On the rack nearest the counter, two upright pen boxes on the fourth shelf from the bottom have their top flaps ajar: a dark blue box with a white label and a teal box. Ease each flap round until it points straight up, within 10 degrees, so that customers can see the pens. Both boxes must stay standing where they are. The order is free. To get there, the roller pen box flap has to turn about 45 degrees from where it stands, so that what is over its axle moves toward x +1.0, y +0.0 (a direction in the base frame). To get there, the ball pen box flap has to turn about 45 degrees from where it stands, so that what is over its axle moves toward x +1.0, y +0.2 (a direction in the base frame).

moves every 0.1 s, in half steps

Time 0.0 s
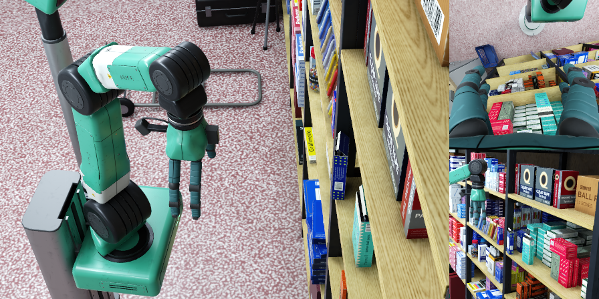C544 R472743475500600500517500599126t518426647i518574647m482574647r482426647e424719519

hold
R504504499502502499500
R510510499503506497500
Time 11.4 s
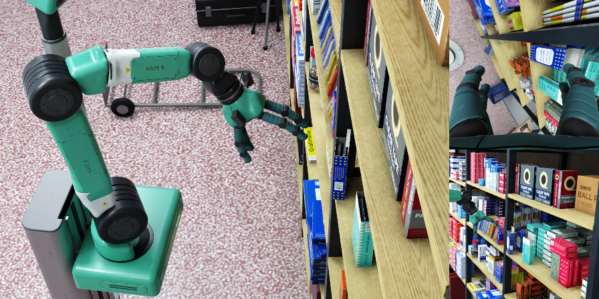C544 R510781539556582490581443485126t518426647i518574647m482574647r482426647e405720518

hold
hold
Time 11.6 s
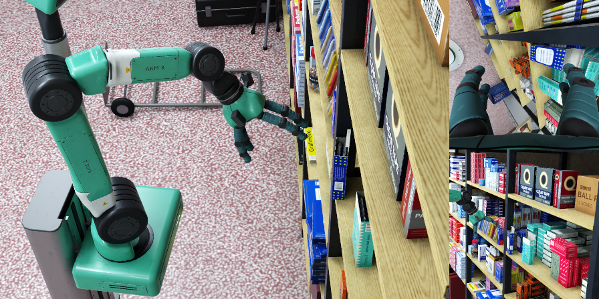C544 R510781539556582490581443485126t518426647i518574647m482574647r482426647e405720518

hold
hold
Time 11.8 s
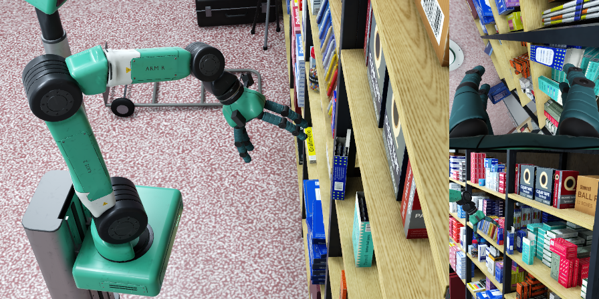C544 R510782538556582490581443485126t518426647i518574647m482574647r482426647e405720518

done
